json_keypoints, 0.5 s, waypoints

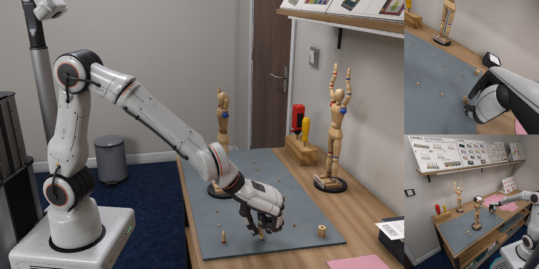R 628 22 49, 2 13 -99, 98 21 5, 7, tips 21 46 176, 22 87 178, 9 62 105, -14 58 93, -30 55 84. Camera 626 -925 697, -16 92 -35, 99 16 -3
{"arm": {"points": [625.4, 6.2, 167.7, 614.8, 19.0, 48.1, 641.3, 24.8, 49.4], "thumb": [21.4, 46.3, 176.0], "index": [22.2, 87.3, 178.0], "middle": [9.1, 62.2, 105.3], "ring": [-13.9, 57.6, 93.2], "little": [-30.4, 55.0, 84.1]}}

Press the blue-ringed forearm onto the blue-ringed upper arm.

{"arm": {"points": [625.0, 5.9, 155.1, 614.7, 18.8, 35.5, 641.2, 24.6, 36.9], "thumb": [21.0, 47.0, 176.3], "index": [21.5, 86.5, 177.8], "middle": [9.0, 62.2, 105.4], "ring": [-13.9, 57.6, 92.6], "little": [-30.4, 55.6, 83.4]}}
